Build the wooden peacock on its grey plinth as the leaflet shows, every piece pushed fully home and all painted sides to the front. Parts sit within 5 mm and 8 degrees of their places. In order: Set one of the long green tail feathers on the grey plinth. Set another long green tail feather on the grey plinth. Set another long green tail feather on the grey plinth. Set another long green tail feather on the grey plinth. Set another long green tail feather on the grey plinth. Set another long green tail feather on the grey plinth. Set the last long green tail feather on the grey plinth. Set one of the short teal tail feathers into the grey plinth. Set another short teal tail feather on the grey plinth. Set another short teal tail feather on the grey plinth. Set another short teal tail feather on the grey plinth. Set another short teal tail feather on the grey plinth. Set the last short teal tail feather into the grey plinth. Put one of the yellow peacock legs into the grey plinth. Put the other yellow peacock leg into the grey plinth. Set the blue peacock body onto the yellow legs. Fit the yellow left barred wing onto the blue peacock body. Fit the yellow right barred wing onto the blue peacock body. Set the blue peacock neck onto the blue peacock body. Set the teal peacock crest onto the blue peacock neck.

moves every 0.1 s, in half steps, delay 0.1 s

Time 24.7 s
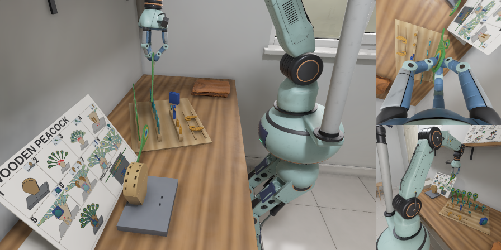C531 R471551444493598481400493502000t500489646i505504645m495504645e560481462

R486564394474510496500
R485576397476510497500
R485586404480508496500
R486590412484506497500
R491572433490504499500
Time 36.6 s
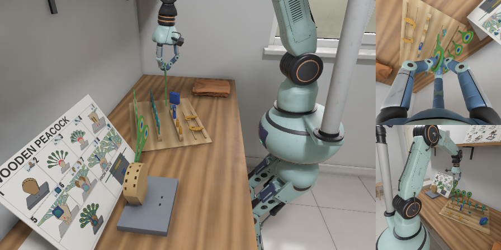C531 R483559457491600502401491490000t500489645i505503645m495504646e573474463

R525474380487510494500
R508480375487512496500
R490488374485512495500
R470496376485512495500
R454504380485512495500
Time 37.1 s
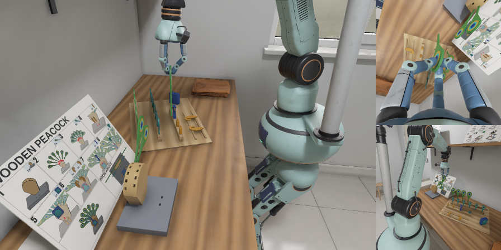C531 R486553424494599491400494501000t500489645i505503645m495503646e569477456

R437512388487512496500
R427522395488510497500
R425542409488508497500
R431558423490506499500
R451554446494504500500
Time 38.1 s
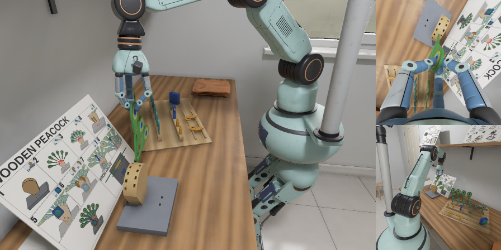C531 R465566391496598480401499512000t500489645i505503645m495503645e545497440

hold
R500502500
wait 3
R500500500499500502500
R500504500499502504500
R502506499500504506500
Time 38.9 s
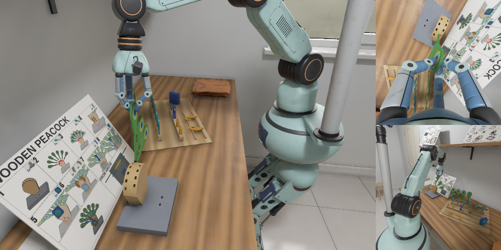C531 R464567391495598479401498512000t500489645i505503645m495503645e546497440

R502504499500504508500
R502504501
R500508500499502502500
R498512499
R499512498
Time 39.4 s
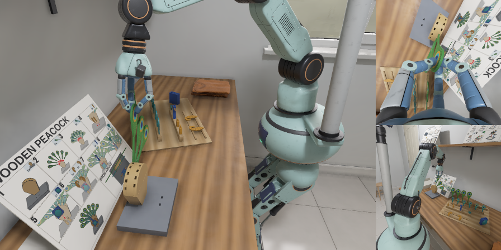C531 R465569390491597479401494515000t500489645i505503645m495503645e547495440

R499510498
R499510496
R501510496
R501510496
R499508496
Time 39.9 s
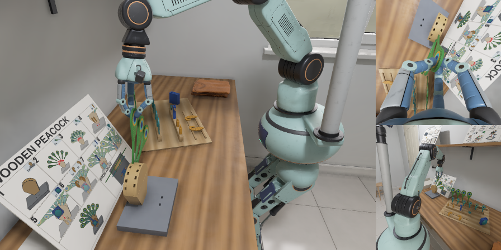C531 R465572390491597479401494515000t500489645i505503645m495503645e547495440

R499510496
R499510496
R499510496
R499508496
R499508496
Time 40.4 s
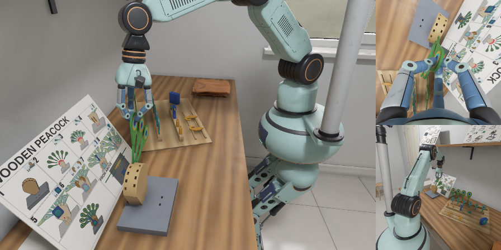C531 R464574388491597479401494515000t500489645i505503645m495503645e546497439

R499510496
hold
Rt500525484
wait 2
R498500499
hold
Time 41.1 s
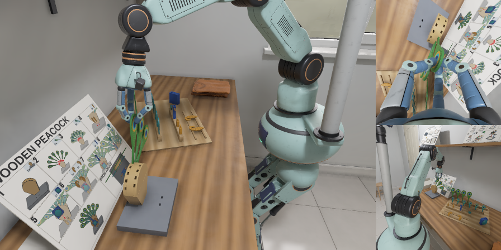C531 R464575388491597479401494515000t500489645i505503645m495504645e546497439

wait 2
Rt500524484i471483473m530482472
R501504498t500512493i485491489m516490489
R501506498t500499500i501500500m499500500
R501508498t500498500i503501500m497501500
Rt500496500i505502500m495502500
Rt500489500i513507500m486507500
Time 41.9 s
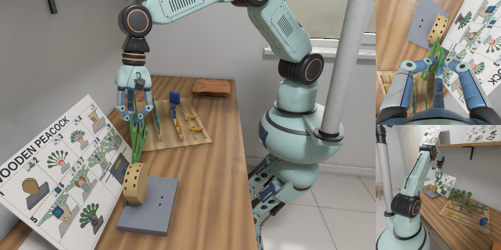C531 R464576388491597479401494515005t500486646i508505646m493505646e546497439

Rt500486500i516508500m484508500
Rt500491501i511506501m489506501
Rt500499501
R502492501
R503482503i499500500m501500500
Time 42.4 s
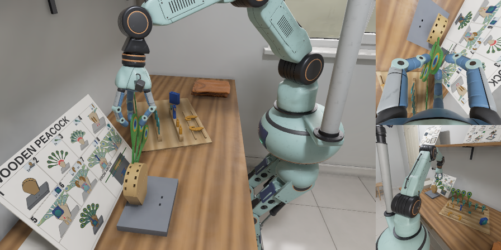C531 R464576388491597479401494515034t500475647i522512646m479512647e546497439

R503462509i499500500m501500500
R502444515
R499434531499498502500
R493438552499494502500
R483452578498492501500
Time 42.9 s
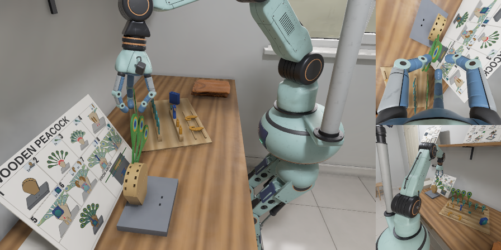C531 R464563393490597479401493514032t500476647i521512646m479512647e549492443

R476478601495490503500
R473502617494490505500
R473520619496490505500
R473532617497488503500
R472536617497488503500
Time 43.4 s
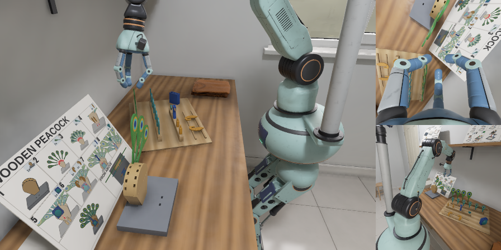C531 R458561422489596474401490505032t500476647i521512646m479512647e548490457

R472536617496488505500
R473534619494490505500
R473534619494490505500
R472536617496488505500
R472538617496488505500
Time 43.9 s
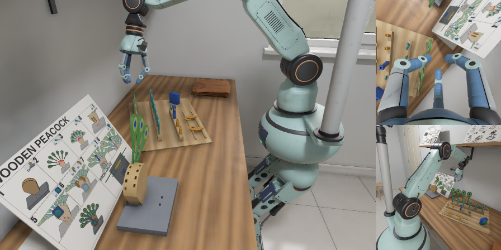C531 R450570454488594468401486494032t500476647i521512646m479512647e541496470

R473538617496490505500
R475548613496490505500
R474564607496490505500
R479566585497492503500
R486558561
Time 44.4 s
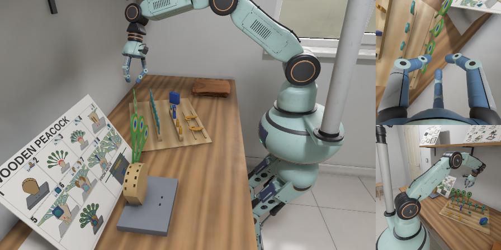C531 R443584484488592463403481485032t500476647i521512646m479512647e532512486

R493538531499498502500
hold
R500502500
hold
hold
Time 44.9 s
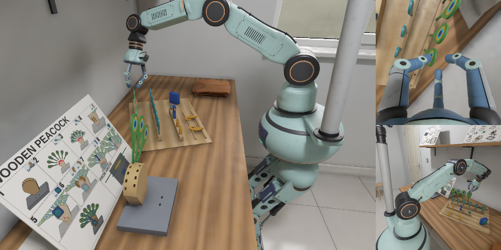C531 R442591490488592462403480483032t500476647i521512646m479512647e530516488

R500500500
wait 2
R500508500t500506500i496498500m504497500
R500516500
R500528500t500506500i496498500m504497500
R500536500t500506500i496498500m505497500
R501532498t500506500i496498500m505498500
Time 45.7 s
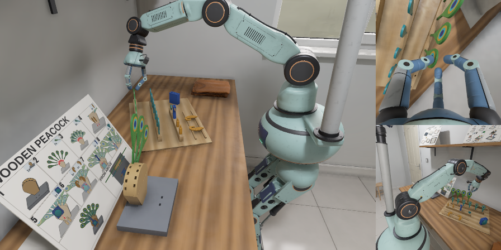C531 R441595490488592462403480483022t500482647i517510646m483509647e529518488

R501522498t500506500i496497500m505497500
R500512500t500506500i496497500m505497500
Rt500506500i496497500m505497500
Rt500500499i495497500m500500499
Ri495496499
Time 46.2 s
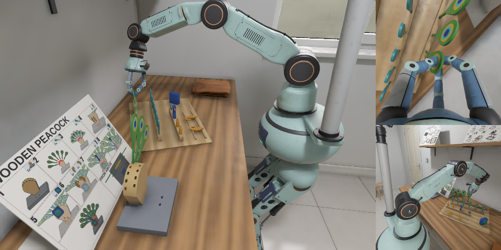C531 R442599490488592462403480483010t500489648i512508647m489507648e529519488

Ri494496499m499499499
Ri495496499
Rt500506497i494495496m506496497
Rt500517491i482488487m519489488
Rt500526484i473483475m529483477
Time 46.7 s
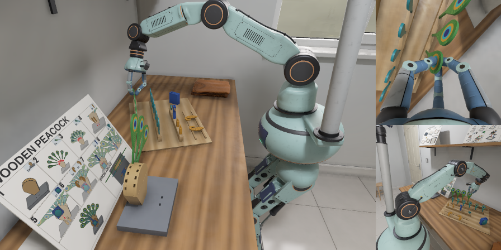C531 R441599490488592462403481483005t500488646i506505646m491506645e529519488

Rt500527482i471481471m528483475
R498496499m526483476
R498484499m526483476
R500472500i472481473
R504460501
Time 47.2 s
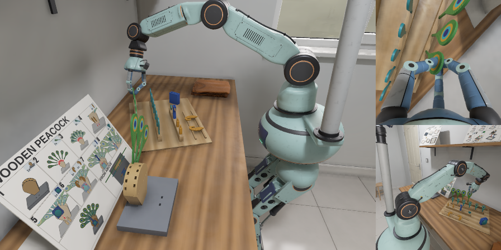C531 R441597490488592462403481483000t500490645i504505645m494505644e529518488

R510452501
R531444495
R553436484
R569440464501502498500
R576446441501504496500
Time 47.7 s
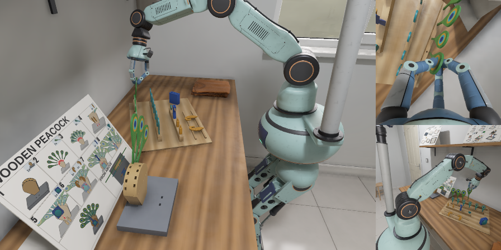C531 R450583487487592463403480484000t500490645i504505645m494505644e539501485

R579448423501504496500
R579450415499506496500
R574452412500506494500
R569454408500504494500
R566454405500504494500
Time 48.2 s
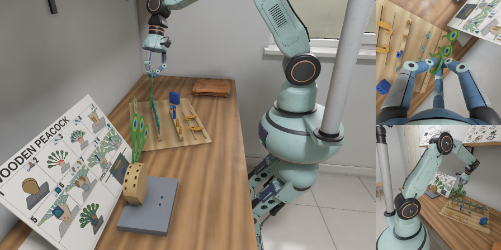C531 R471569466488592464402483489000t500490645i504505645m494505644e560481472

R561454401500506494500
R557456394500508494500
R549458391499508496500
R538460386500506494500
R526466385500506494500
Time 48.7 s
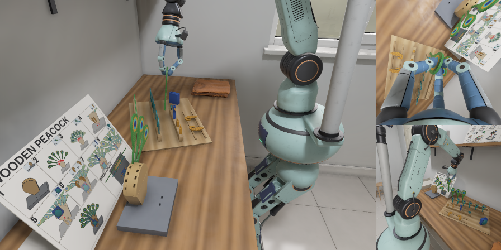C531 R486558438489593465401487496000t500490645i504505645m494505644e576473464

R513472381500508494500
R499476377497508495500
R484484378497508495500
R469490378500508494500
R454496380500508494500
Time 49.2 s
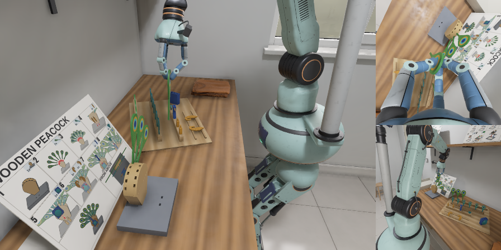C531 R487551406491594466400492503000t500490645i504505645m494505644e570476455

R444502387497510495500
R431510396497508497500
R422520406499508498500
R423540421499506498500
R434554441498504499500
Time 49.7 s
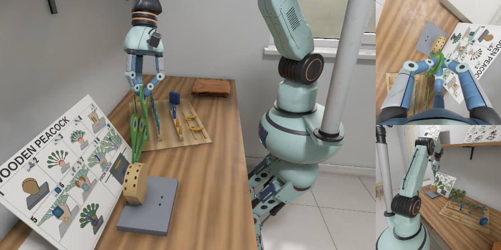C531 R470553377494594467401497511000t500490645i504505645m494505644e548495437

R456550466
R479538487498502501500
R492522498
R496508501
hold
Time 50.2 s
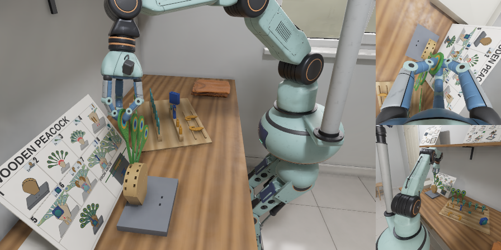C531 R462563371493594466401497513000t500490645i504505645m494505644e542503433

hold
hold
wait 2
R502502499
R504506499499496504500
R504510499498494506500
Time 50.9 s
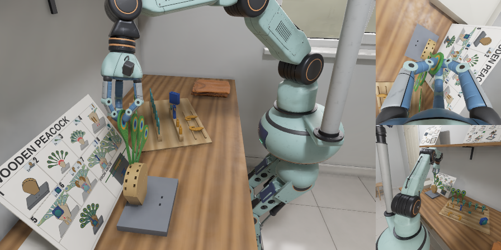C531 R462564371493594466401496512000t500490645i504505645m494505644e543502434

R502510501
R500510500
R500512500
R500512500
R500510500
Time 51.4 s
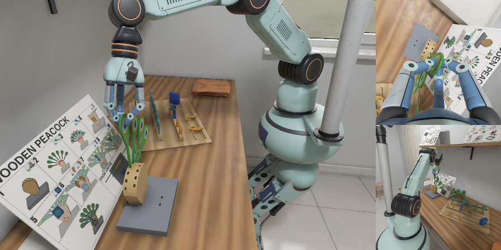C531 R463567371492593465401495510000t500490645i504505645m494505644e543501434

R500510500
R500512500
R500512500
R500510500
R500510500
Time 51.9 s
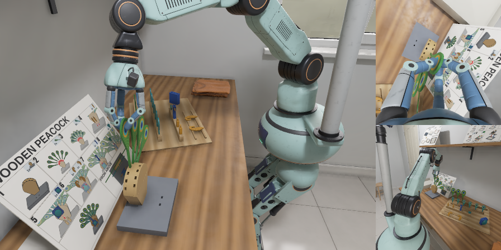C531 R463570371492593465401495510000t500490645i504505645m494505644e543502434

R500510500
R500510500
R500510500
R500510500
R500508500
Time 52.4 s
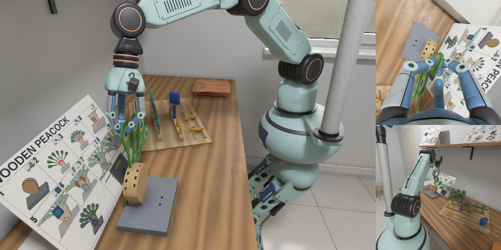C531 R463572371492593465401495510000t500490645i504505645m494505643e543502434

hold
hold
R498500499
hold
hold
hold
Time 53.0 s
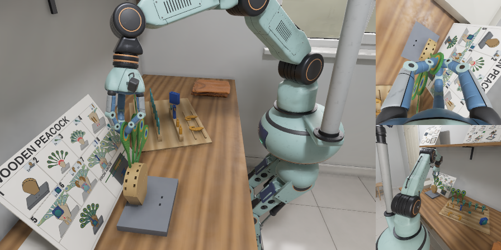C531 R462572371492593465401495510000t500490645i504505645m494505643e543502434

hold
R500502500t500515492i483489487m516490489
R500506500t500501499i499499499m501499499
R500508500t500498500i503501500m497501500
Rt500496500i505502500m495502500
Rt500491500i511505500m491504501
Rt500487500i516507501m487506502
Rt500491500i512505501m490505502
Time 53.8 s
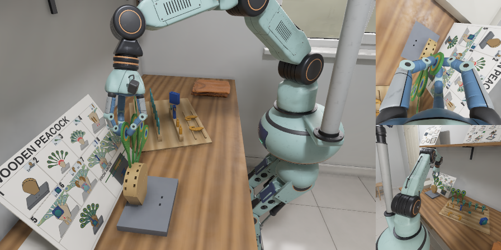C531 R462573371492593465401495510021t500480646i515510645m485509645e543502434

hold
Rt500500501i502500501m497501501
hold
R501494502m500500501
R503486505i499500500
R503468511
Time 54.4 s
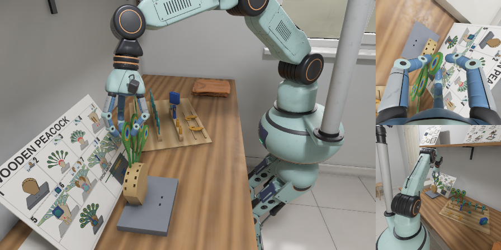C531 R463572371492593465401495510032t500476647i522512647m479512647e543502434

R503446518
R503436518
R502438513
R502456509
R501478504
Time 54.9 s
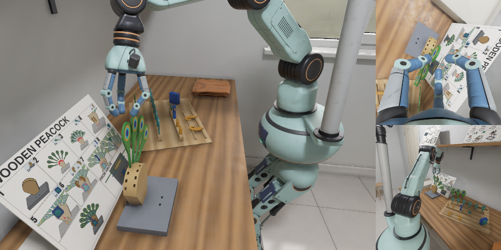C531 R464558375491593465401495510032t500476647i521512647m480512647e546498437

hold
hold
hold
B500501500
B500504500
B500507500
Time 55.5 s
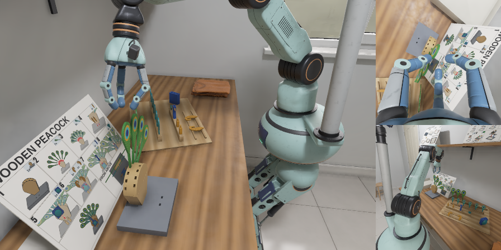C531 R464556375492593465401495510032t500476647i521512647m480512647e546498436

B500510500
B500513500
B500517500
B501519500
B501521499
